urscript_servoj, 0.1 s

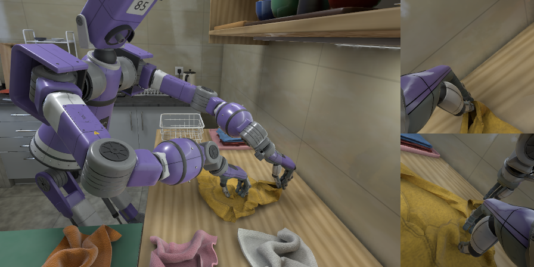R joints 92 30 -90 95 41 -43 41, 546 19 29, 9 7 -99, 75 65 11, 27, tips 15 26 124, 21 68 126, 4 68 125, -13 68 122. L joints 97 14 -84 56 32 -63 74, 707 88 53, 9 3 -100, -95 -30 -10, 0, tips 15 -38 125, 20 -50 126, 3 -47 126, -13 -47 122. Torso joints 428. Base. Camera 621 -663 528, -27 88 -38, 95 30 4
servoj([1.6063, 0.5223, -1.5788, 1.6565, 0.7088, -0.7420, 0.7078]) # right
rq_move(185) # right
set_thumb([0.015, 0.026, 0.124]) # right
set_index([0.021, 0.068, 0.126]) # right
set_middle([0.004, 0.068, 0.125]) # right
set_ring([-0.013, 0.068, 0.122]) # right
servoj([1.6911, 0.2384, -1.4651, 0.9826, 0.5638, -1.1043, 1.2878]) # left
rq_move(255) # left
set_thumb([0.015, -0.038, 0.125]) # left
set_index([0.020, -0.050, 0.126]) # left
set_middle([0.003, -0.047, 0.126]) # left
set_ring([-0.013, -0.047, 0.122]) # left
set_torso([0.428])
set_base([0.000, 0.000, 0.0000])

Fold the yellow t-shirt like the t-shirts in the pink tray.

servoj([1.6051, 0.5215, -1.5782, 1.6561, 0.7060, -0.7429, 0.7095]) # right
rq_move(184) # right
rq_move(254) # left
set_thumb([0.017, -0.061, 0.115]) # left
set_index([0.020, -0.038, 0.121]) # left
set_middle([0.005, -0.040, 0.122]) # left
set_base([0.000, 0.000, 0.0003])
